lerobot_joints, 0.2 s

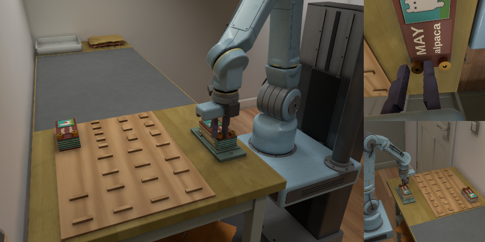R joints -18 1 5 135 -13 50 -86, 335 118 848, 0 1 -100, -99 -10 0, 22. Torso joints 334. Camera 714 749 1247, -34 -83 -45, -92 38 -1
{"j1.pos": -17.9, "j2.pos": 1.5, "j3.pos": 5.2, "j4.pos": 135.3, "j5.pos": -13.0, "j6.pos": 50.1, "j7.pos": -86.0, "grip.pos": 31, "t1.pos": 333.7}

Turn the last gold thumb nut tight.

{"j1.pos": -16.9, "j2.pos": 1.4, "j3.pos": 5.6, "j4.pos": 135.4, "j5.pos": -13.4, "j6.pos": 50.0, "j7.pos": -110.7, "grip.pos": 31, "t1.pos": 333.7}
